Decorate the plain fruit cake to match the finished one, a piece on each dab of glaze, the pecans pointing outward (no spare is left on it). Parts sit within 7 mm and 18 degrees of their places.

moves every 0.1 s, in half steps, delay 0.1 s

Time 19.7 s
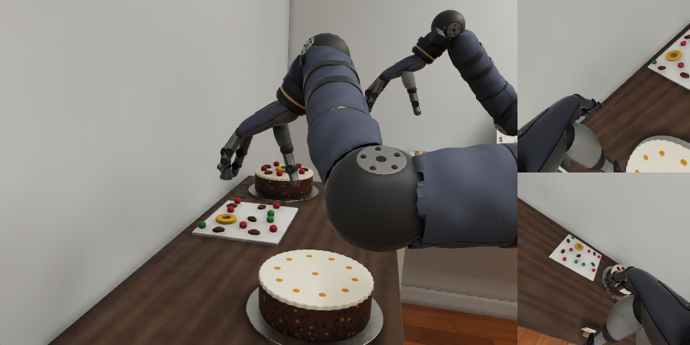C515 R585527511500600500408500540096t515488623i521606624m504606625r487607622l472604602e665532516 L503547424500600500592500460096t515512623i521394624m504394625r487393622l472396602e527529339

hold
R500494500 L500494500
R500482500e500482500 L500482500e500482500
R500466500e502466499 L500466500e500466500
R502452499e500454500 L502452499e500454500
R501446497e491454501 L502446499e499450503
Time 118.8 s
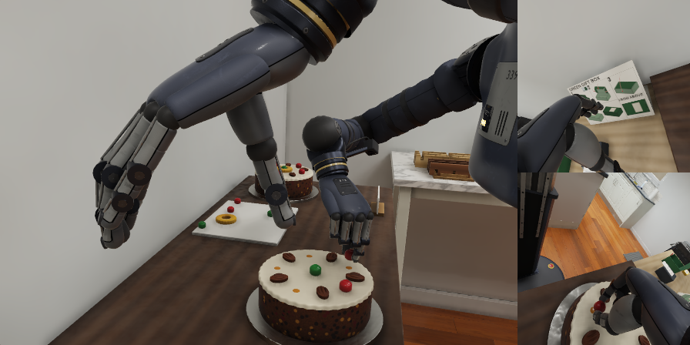C515 R543583422500600500534500406006t515532625i515562626m507544567r490541560l479541554e567544514 L491527322500600500599500514096t515512623i521394624m504394625r487393622l472396602e571502270

R500516500
R500510500
hold
hold
hold
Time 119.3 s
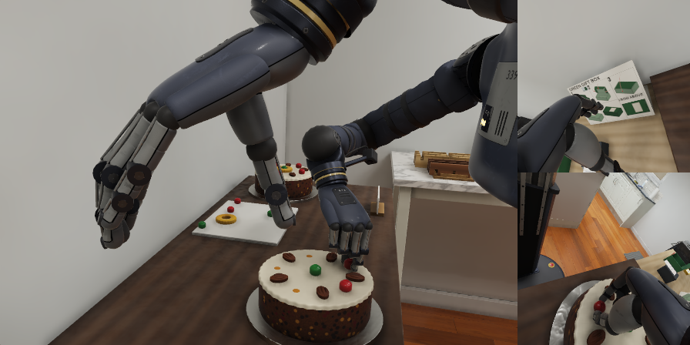C515 R543586422500600500534500406006t515532625i515562626m507544567r490541560l479541554e568545513 L491527322500600500599500514096t515512623i521394624m504394625r487393622l472396602e571502270

R500500500t500504499i501496499
R500502500t501500500i500499500
R500500500t500498500i500502500
R500498500t500497500i499503500
R500492500t500497500i500504500
R501486502500502500500t500494500i500506500m500500502r500500502l500500501
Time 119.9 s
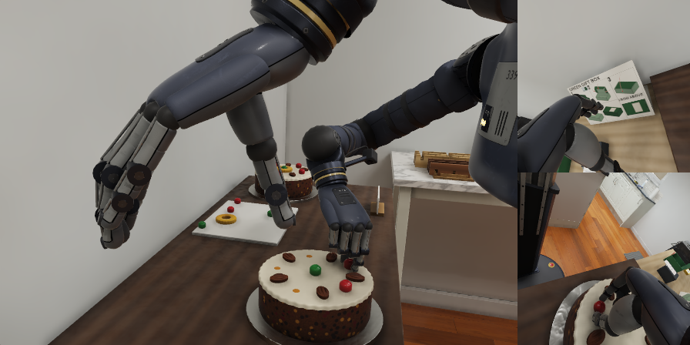C515 R543586422500600500534500406010t515529625i515564626m507544567r490541560l479541554e568545513 L491527322500600500599500514096t515512623i521394624m504394625r487393622l472396602e571502270

R500472507500508500500t500496500r500499503
R496460514500514500500i500502499m500500502r500498503l500500502
R493448532500518500500m500500502r500499503
R489446553500522500500m500500502l500500502
R484454576500524500500m500500502r500500502
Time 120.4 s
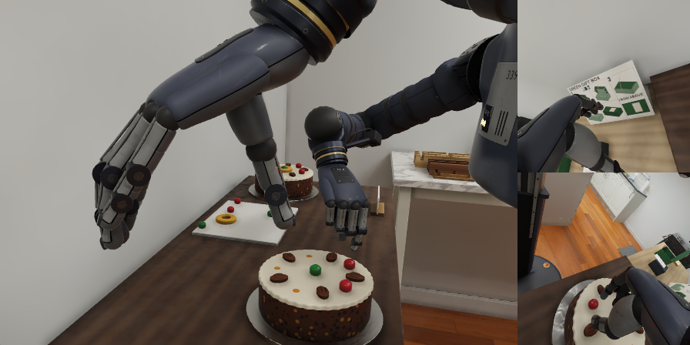C515 R542574429499600500521500402017t515525625i515569625m507544570r490540564l479540556e571539520 L491527322500600500599500514096t515512623i521394624m504394625r487393622l472396602e571502270

R481466594499524498500m500500502r500500502l500500502
R478478603499524498500m500500502
R477490604500524500500m500500502
R477500604500524500500m500500502l500499502
R477504604502524499500
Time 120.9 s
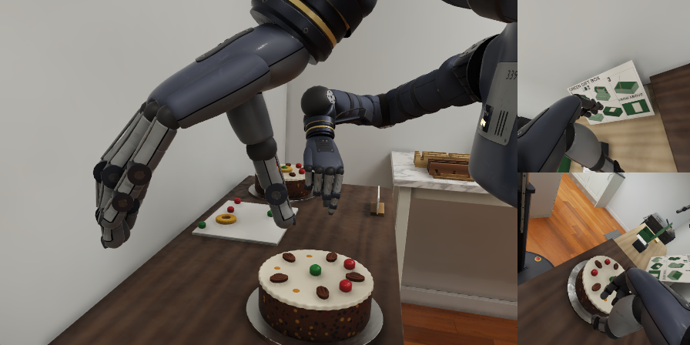C515 R537569453500600500501500400017t515525625i515569625m507544572r490540566l478540558e586531532 L491527322500600500599500514096t515512623i521394624m504394625r487393622l472396602e571502270

R477508604502524499500m500500502
R477512604500524500500
R478516603500524500500e550464519
R477520601500524500500
R476522602500524500500
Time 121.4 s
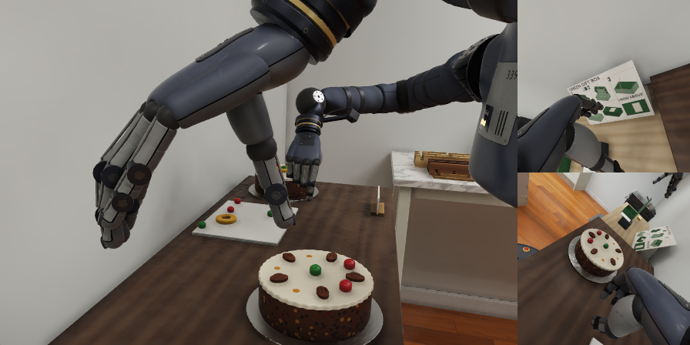C515 R530573484500600499476499403017t515525625i515569625m507544575r490540566l478539560e604520540 L491527322500600500599500514096t515512623i521394624m504394625r487393622l472396602e571502270

R477524601502524499500
R477524601503524501500
R477526601501524502500
R477528601500524500500
R476530599500524500500
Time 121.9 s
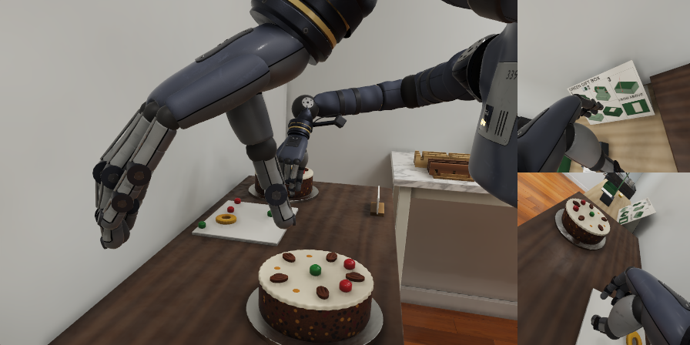C515 R525579508500600499457499410017t515525625i515569625m507544575r490540566l478539560e609518541 L491527322500600500599500514096t515512623i521394624m504394625r487393622l472396602e571502270

R478534598502524499500
R478536598503526501500
R477536596501524502500
R480538593501524502500
R481540583502524499500e474516492
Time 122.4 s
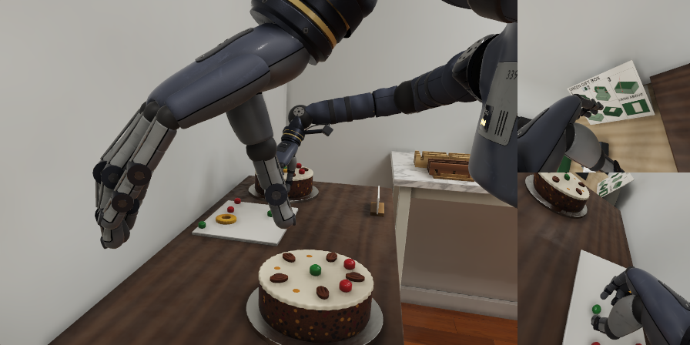C515 R519588535500600499438499422017t515525625i515569625m507544575r490540566l478539560e606522540 L491527322500600500599500514096t515512623i521394624m504394625r487393622l472396602e571502270

R484538569502524499500
R488530546503522501500
R493524527501518502500
R498514513
hold
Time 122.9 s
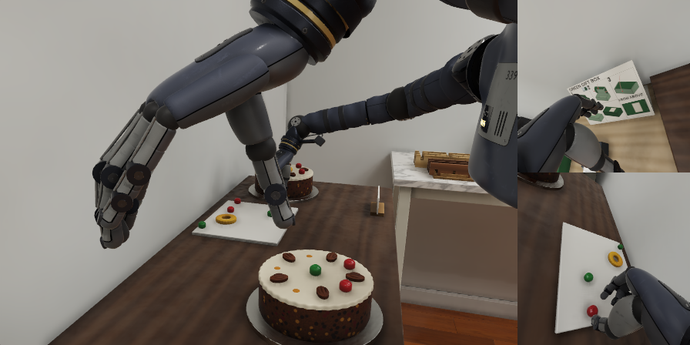C515 R516597549500600499424499435017t515525625i515569625m507544575r490540566l478539560e601526538 L491527322500600500599500514096t515512623i521394624m504394625r487393622l472396602e571502270

R500500500502500499500
hold
hold
R500512500
R500524500
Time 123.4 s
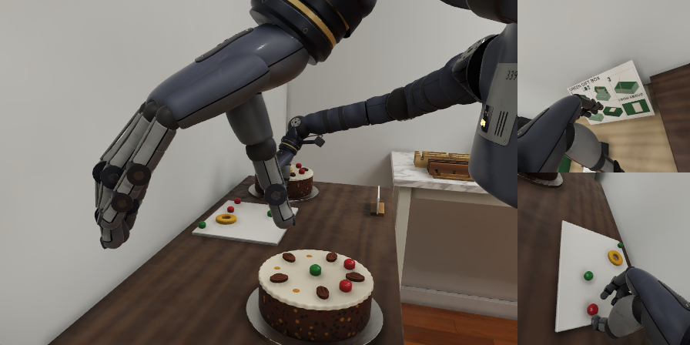C515 R516597549500600500424500435017t515525625i515569625m507544575r490540566l478539560e601526538 L491527322500600500599500514096t515512623i521394624m504394625r487393622l472396602e570502270

R502526499
R500522500
R500514500
R500508500
R500504500
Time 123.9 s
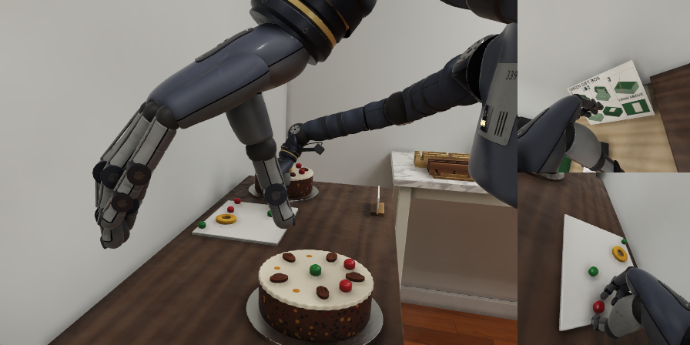C515 R516603549500600500424500435017t515525625i515569625m507544575r490540566l478539560e600529537 L491527322500600500599500514096t515512623i521394624m504394625r487393622l472396602e570502270

hold
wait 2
Rt500507499i499496500
hold
Rt500506500i500496500
Rt500503500i500495500
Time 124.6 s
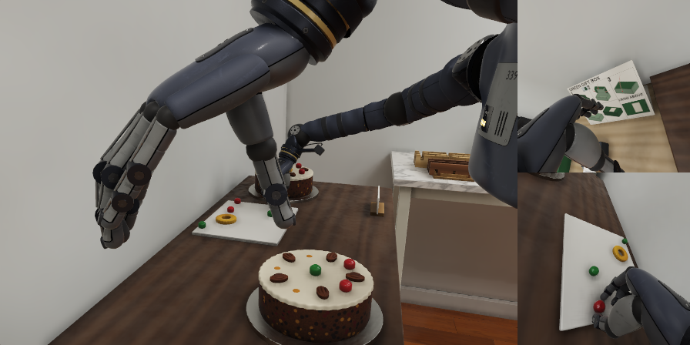C515 R516603549500600500424500435011t515529624i515566625m507544575r490540566l478539560e599529537 L491527322500600500599500514096t515512623i521394624m504394625r487393622l472396602e571502270

Rt500503500
Rt500502500i500499500
Rt501504499i501497499m499500499l501500499
Rt501506498i501495498m500500497r500500498l501500497
R501496497t501506498i501493498r500500497
R501486497m500500497
R502474492t500506499m500500497r500500497l500500498
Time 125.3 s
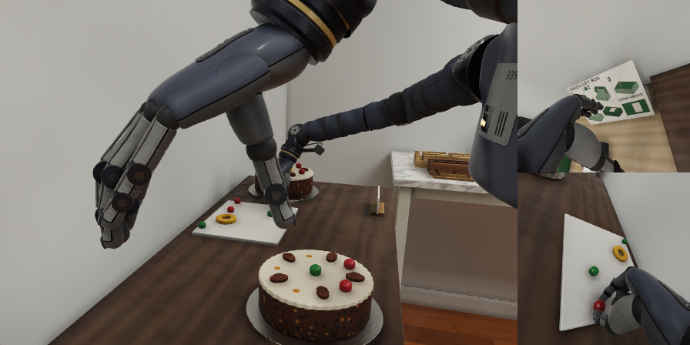C515 R516603549500600500424500435006t515533624i516563625m507544572r491540564l479539558e600529537 L491527322500600500599500514096t515512623i521394624m504394625r487393622l472396602e571502270

R503462482500498500500i501495499m500500497l500500498
R504454463500494500500m500500497r500501498l500500498
R505450444500492500500
R507450424500492500500m500500497r499501499l500501498
R510454409498492501500
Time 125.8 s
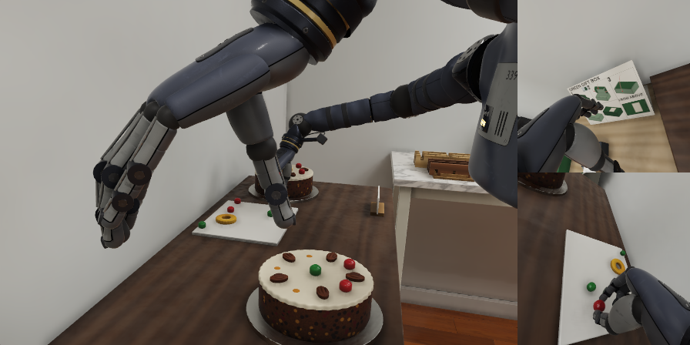C515 R517591539500600501427500432006t515533624i516563625m507544568r491540561l479540555e607522540 L491527322500600500599500514096t515512623i521394624m504394625r487393622l472396602e570502270

R511460399497492499500r499501499
R510464397499492498500
R509468396500492500500e509482504
R511472395498492501500e501490502
R511474392498492501500e493498500
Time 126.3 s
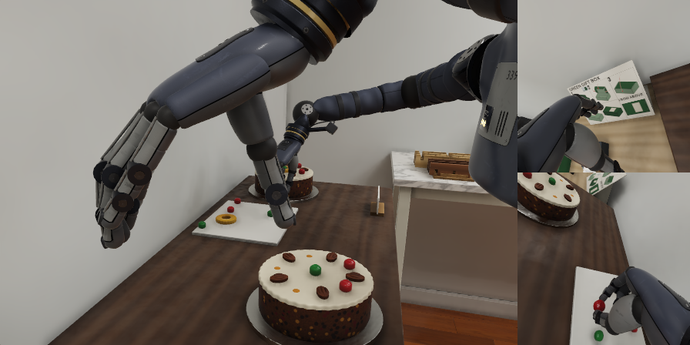C515 R519582515500600501431501427006t515533624i516563625m507544566r490541560l478541554e610517541 L491527322500600500599500514096t515512623i521394624m504394625r487393622l472396602e570502270

R511478392500492500500e485506497
R510482393500492500500e476514495
R510486390497490499500e471520494
R510486390497490499500
R510488390500492500500
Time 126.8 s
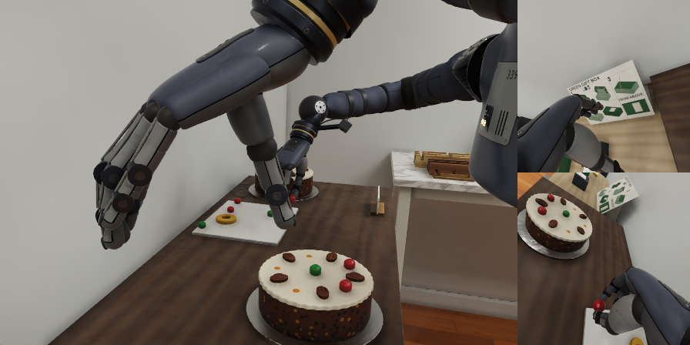C515 R522576483500600500438500422006t515533624i516563625m507544566r490541560l478541554e603521540 L491527322500600500599500514096t515512623i521394624m504394625r487393622l472396602e571502270

R510490390500492500500
R510494390498492501500
R510498390498492501500
R511502392500492500500
R511506399500492500500
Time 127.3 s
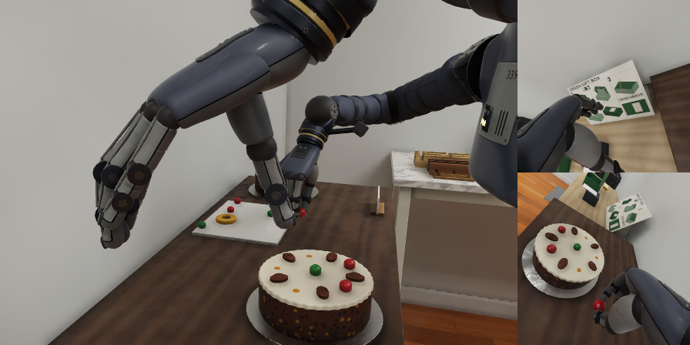C515 R525575453500600500444500417006t515533624i516563625m507544566r490541560l478541554e587532532 L491527322500600500599500514096t515512623i521394624m504394625r487393622l472396602e571502270

R510512409500492500500
R507518431500492500500
R505522458500494500500
R504518479500496500500
R500510493
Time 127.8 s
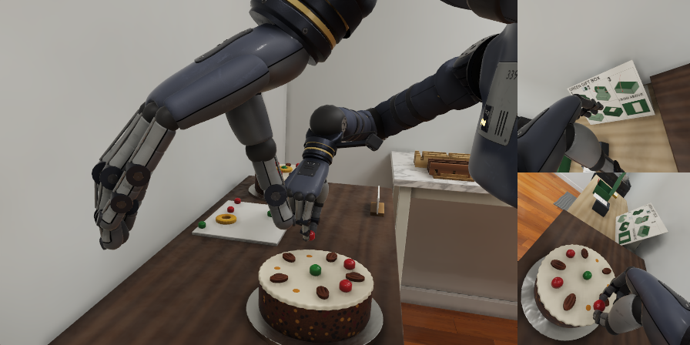C515 R526578435500600500449500414006t515533624i516563625m507544566r490541560l478541554e578540524 L491527322500600500599500514096t515512623i521394624m504394625r487393622l472396602e571502270

Rt501505498r500501499
hold
hold
R500510500
R501522502
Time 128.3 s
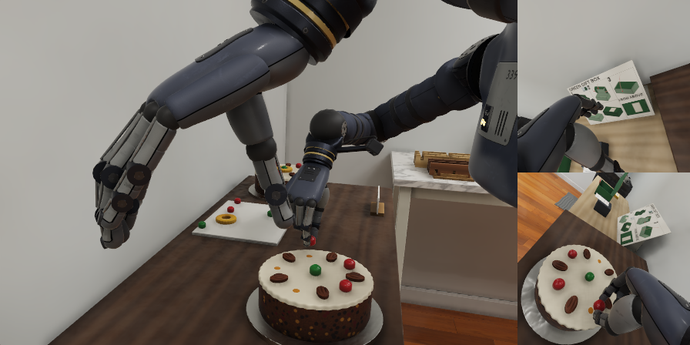C515 R526580434500600500450500413006t515533624i516563625m507544566r490542559l478541553e578541523 L491527322500600500599500514096t515512623i521394624m504394625r487393622l472396602e571502270

R500526500
R500522500
R500516500
R500510500
hold
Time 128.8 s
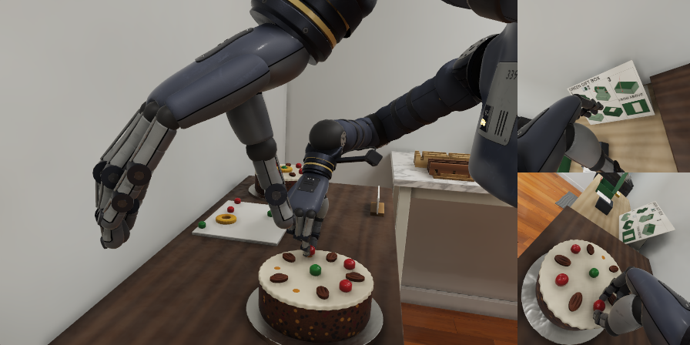C515 R526585434500600500450500413006t515533624i516563625m507544566r490542559l478541553e579543523 L491527322500600500599500514096t515512623i521394624m504394625r487393622l472396602e571502270

hold
hold
R502502499t501503499i500497499
Rt500501500i500499500
R500500500t500498500i500502500
R500496500t500497500i500503500
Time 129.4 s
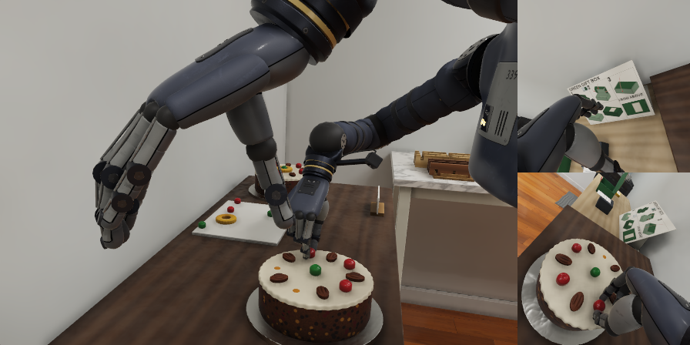C515 R526586434500600500450500413007t516532624i516564626m507544566r490542559l478541553e579543523 L491527322500600500599500514096t515512623i521394624m504394625r487393622l472396602e571502270

R501492502t500496500i500504500
R499486503500504500500t500496500m500500501r500500501l500500501
R498474508500510500500t500496500m500499503r500498503l500499502e498484508
R494462517500516500500m500500506r500498503l500499504
R488454539500524500500m500500503r500498503l501499504
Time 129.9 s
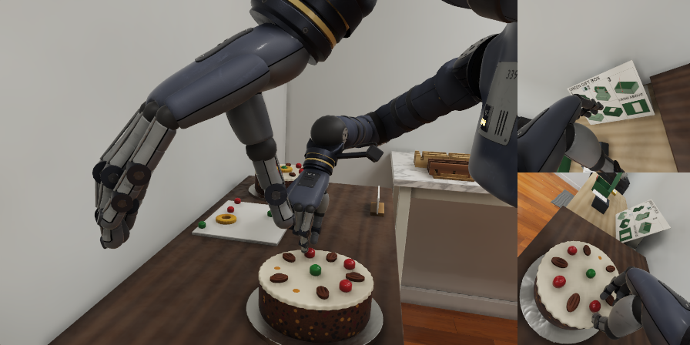C515 R526580436500600500444500417015t515526624i516568626m507543569r490540561l478540556e579540524 L491527322500600500599500514096t515512623i521394624m504394625r487393622l472396602e571502270

R481454559500528500500i499500500m500500502r500499503l501499504
R473462581500530500500m500500502r500500502l501500502
R469474594500532500500r500500502
R468486600500532500500m499500502l500500501
R468492600500530500500m499500502r500501502
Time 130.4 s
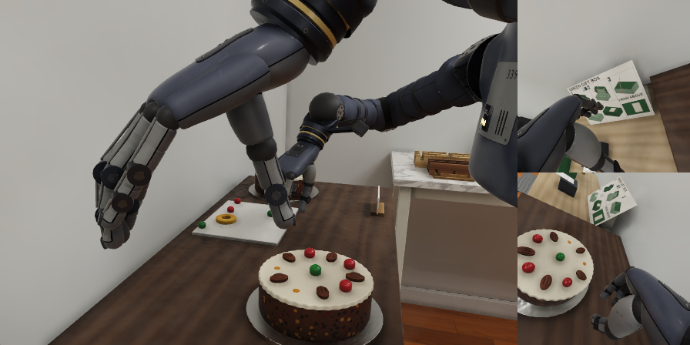C515 R520572454500600500425500434015t515526624i515569626m507543572r490539565l479539559e587533532 L491527322500600500599500514096t515512623i521394624m504394625r487393622l472396602e571502270

R466498601500532500500
R466504601500532500500
R467508602500530500500
R469510601500530500500
R468512600501532502500
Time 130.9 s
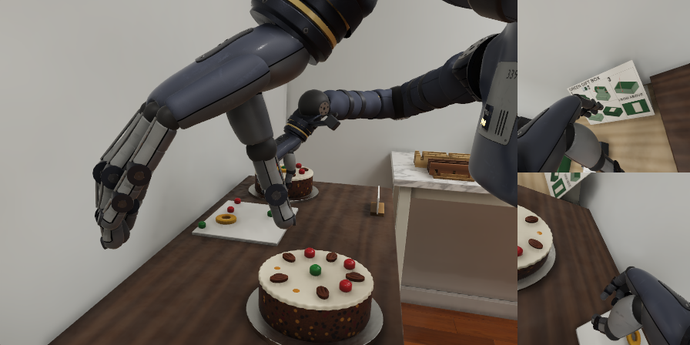C515 R510573485500600499408500461015t515526624i515569626m506543574r490540566l478539560e599525538 L491527322500600500599500514096t515512623i521394624m504394625r487393622l472396602e571502270

R468514600503532501500
R468516600502532499500
R468518600500532500500
R467520598500530500500
R467522598501530502500e493500500
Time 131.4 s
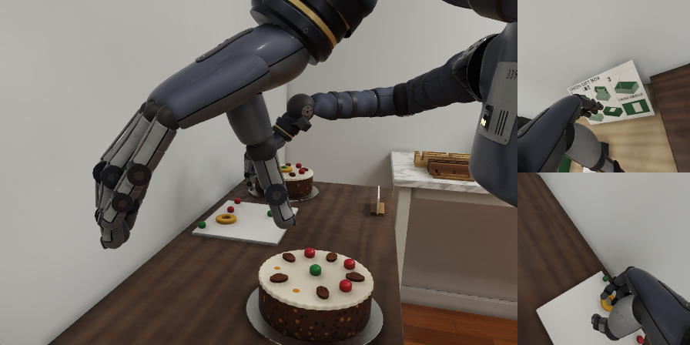C515 R502577509500600499401500486015t515526624i515569626m506543574r490540566l478539560e602523539 L491527322500600500599500514096t515512623i521394624m504394625r487393622l472396602e571502270

R467524598501532502500
R467526598503532501500
R468528597502532499500
R468530597500532500500
R469534594501530502500
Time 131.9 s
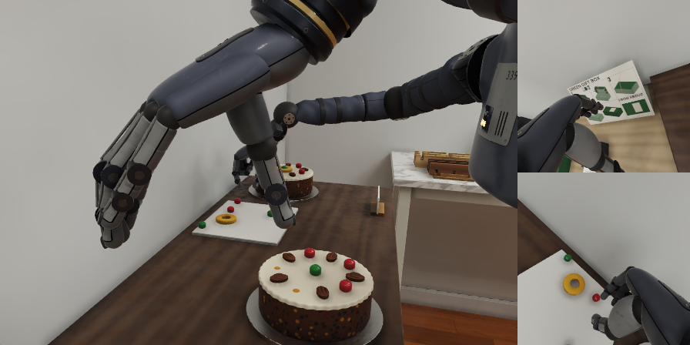C515 R494584535501600499401501516015t515526624i515569626m506543574r490540566l478539560e598526537 L491527322500600500599500514096t515512623i521394624m504394625r487393622l472396602e571502270

R469538590503530501500
R473538581503532501500
R478538566501532502500
R484534544501528502500
R491528524503522501500
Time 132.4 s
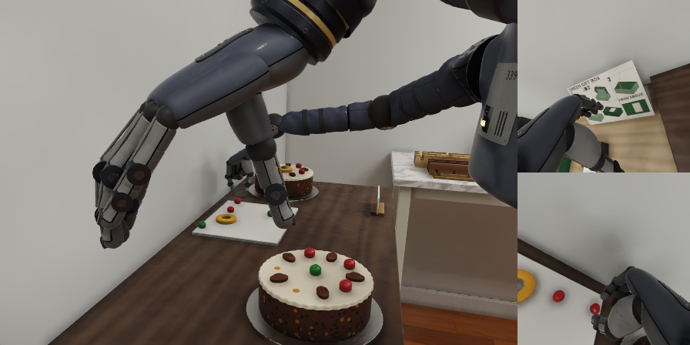C515 R487594557500600499410500543015t515526624i515569626m506543574r490540566l478539560e587532533 L491527322500600500599500514096t515512623i521394624m504394625r487393622l472396602e571502270

R496516509503512501500
hold
hold
hold
R500512500
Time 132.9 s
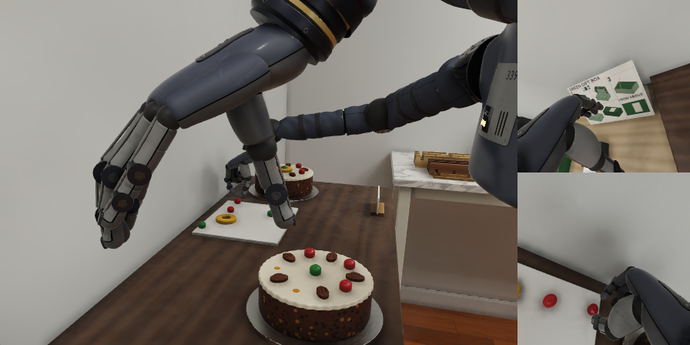C515 R486597559499600500413499550015t515526624i515569626m506543574r490540566l478539560e585534531 L491527322500600500599500514096t515512623i521394624m504394625r487393622l472396602e571502270

R500524500
R499526498
R500522500
R500516500
R500510500
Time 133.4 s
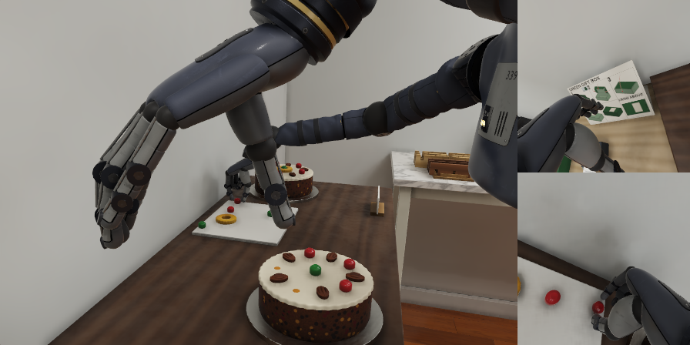C515 R486602559500600500413500550015t515526624i515569626m506543574r490540566l478539560e584536529 L491527322500600500599500514096t515512623i521394624m504394625r487393622l472396602e570502270

hold
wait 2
Rt499504501i500494500
hold
Rt500504500i501493500
Rt500506500i501493500
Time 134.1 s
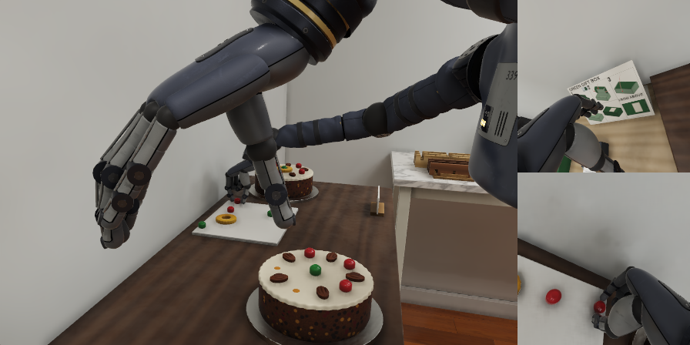C515 R486603559500600500413499550011t515528625i515565626m506543574r490540566l478539560e583536529 L491527322500600500599500514096t515512623i521394624m504394625r487393622l472396602e570502270

Rt500506500i501493500
Rt500503499i500496499r500500499
Rt501506497i501494497m500500497r500500497l501500498
Ri501494497l501500497
R500496500t501510498i501491498r500500497
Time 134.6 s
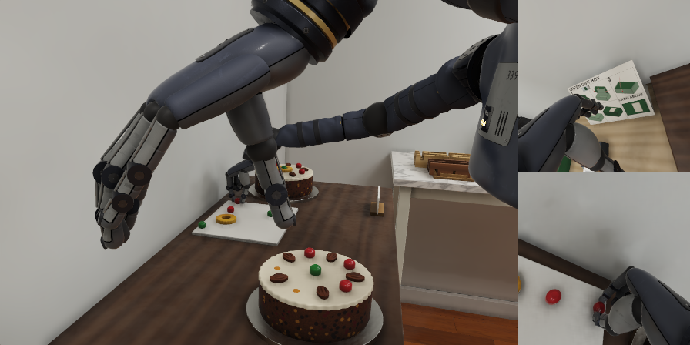C515 R486603559500600500413499550007t515530625i516561626m506544573r490540565l479539559e583536529 L491527322500600500599500514096t515512623i521394624m504394625r487393622l472396602e570502270

R501486497m500500497r500500497l500500497
R502472492500498500500
R503460485500496500500m500500497r500500497l500501498e513478515
R505450469499494498500
R509446448499492498500m500500498r500501498l500501499
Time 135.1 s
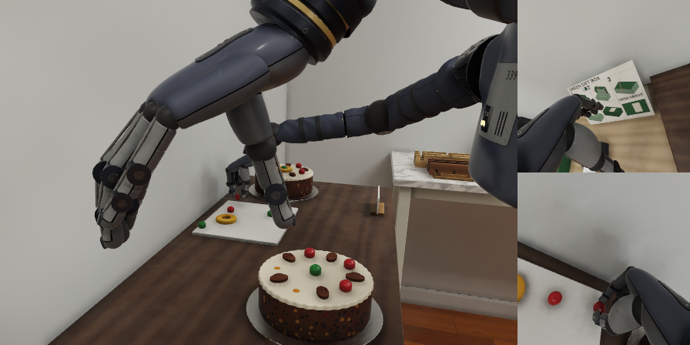C515 R486598557500600500413499548006t515531625i515561626m506544569r490540561l479539555e585534531 L491527322500600500599500514096t515512623i521394624m504394625r487393622l472396602e570502270

R513448427500490500500
R518452411500488500500
R519456401500488500500
R519464397497490499500
R520472394497490499500
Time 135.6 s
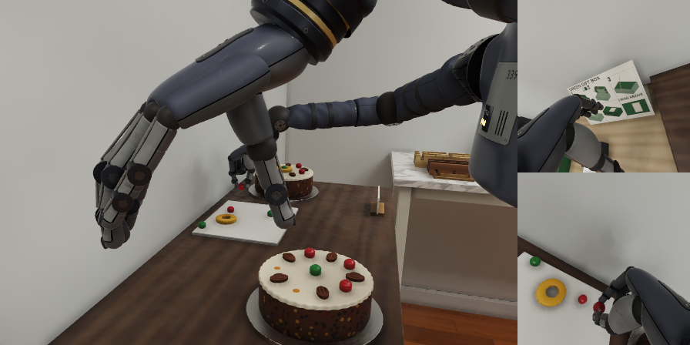C515 R490584537499600501408499540006t515531625i515560626m506544567r490541559l478540554e593529535 L491527322500600500599500514096t515512623i521394624m504394625r487393622l472396602e571502270

R519476392499490498500
R520478394499488498500e492500498
R519482392500488500500e485502495
R519484392500490500500
R520488391499490498500
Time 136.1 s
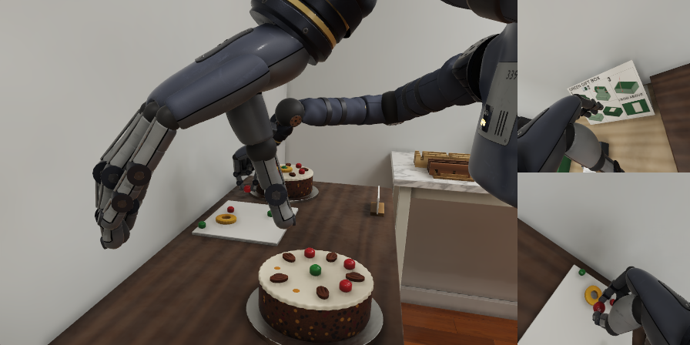C515 R495578506499600501405499530006t515531625i515560626m506544567r490541559l478540554e591530534 L491527322500600500599500514096t515512623i521394624m504394625r487393622l472396602e571502270

R520490391499490498500
R520492391500488500500
R520492391500488500500
R520494391499490498500
R520496391499490498500e449526460
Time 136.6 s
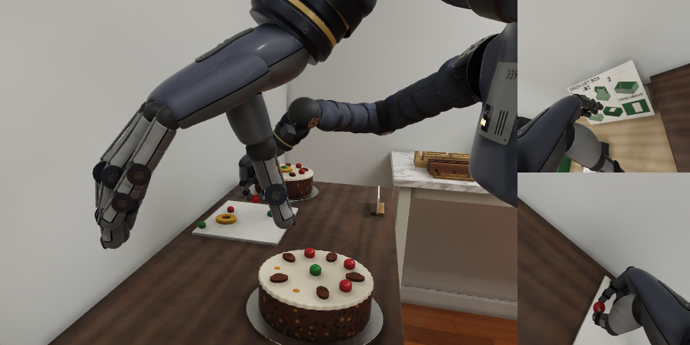C515 R501575476500600500402499521006t515531625i515560626m506544567r490541559l478540554e581538527 L491527322500600500599500514096t515512623i521394624m504394625r487393622l472396602e571502270

R520498391500490500500e447524457
R519500392500490500500
R519502390499488498500
R520504391500488500500
R520506391500490500500
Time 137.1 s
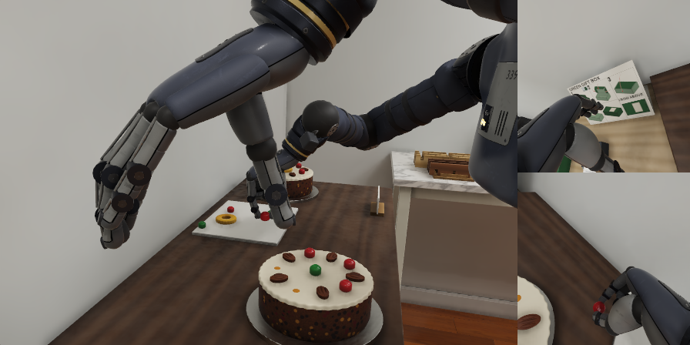C515 R506575447500600500401500511006t515531625i515560626m506544567r490541559l478540554e567545512 L491527322500600500599500514096t515512623i521394624m504394625r487393622l472396602e571502270

R520510398500490500500e455522431
R517512409500490500500e463516440
R511514431498490501500
R509518456497490499500
R506516478499494498500
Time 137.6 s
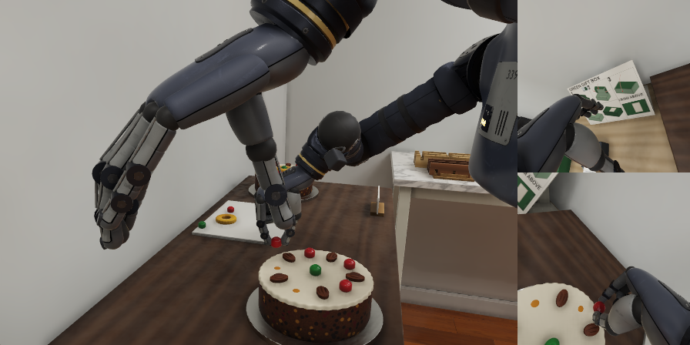C515 R510578424500600500400500503006t515531625i515560626m506544567r490541559l478540554e559549499 L491527322500600500599500514096t515512623i521394624m504394625r487393622l472396602e571502270

R502508492500498500500
hold
hold
hold
R500510500
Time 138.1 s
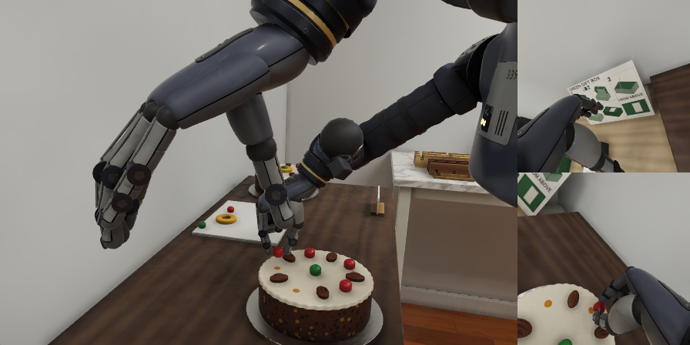C515 R510580421500600500400500500006t515531625i515560626m506544567r490541559l478540554e559551497 L491527322500600500599500514096t515512623i521394624m504394625r487393622l472396602e571502270

R500522500
R500526500
R500522500
R500516500
R500510500
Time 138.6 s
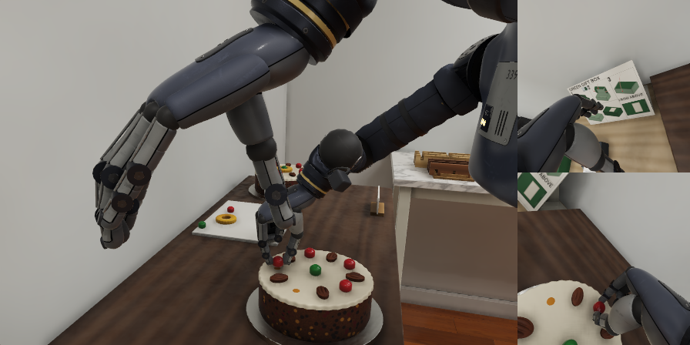C515 R510585421500600500400500500006t515531625i515560626m506544567r490541559l478540554e561553497 L491527322500600500599500514096t515512623i521394624m504394625r487393622l472396602e571502270

hold
hold
hold
R501502502t500504499i501495499
Rt501500500i500499500
Rt500498500i500501500
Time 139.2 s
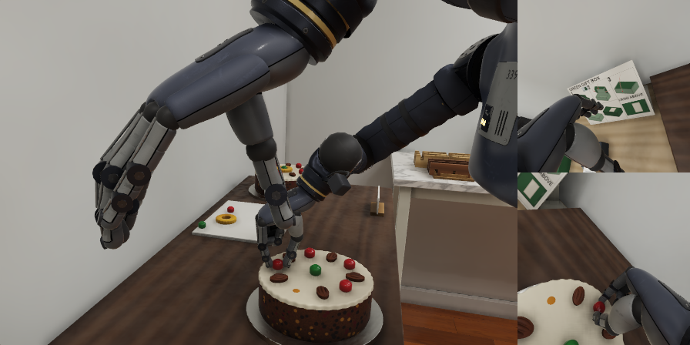C515 R510586421500600500400500500007t515530625i515561627m506544567r490541559l478540554e561553497 L491527322500600500599500514096t515512623i521394624m504394625r487393622l472396602e571502270

R500498500t500497500i499503500
R500492500t500497500i500504500
R500484500t500494499i499509499m500500502r500500502l500500501
R500472507t500497499i500507499r500499503l500500502
R497462518i500504499m500501504r500498503
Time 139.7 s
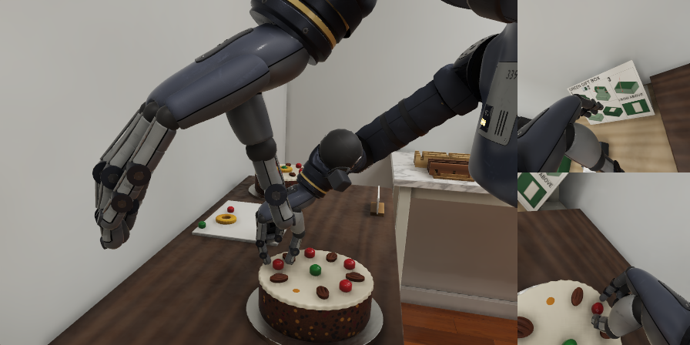C515 R510584421500600500400500500016t515525625i515567626m506544568r490541560l478540555e561553497 L491527322500600500599500514096t515512623i521394624m504394625r487393622l472396602e571502270

R489456541t500501500r500499503l500500502e496470533
R485456562i500499500m500500502
R479464584m500500502r500500502l500500502
R477476596m500500502r500500502
R475488605m500500502
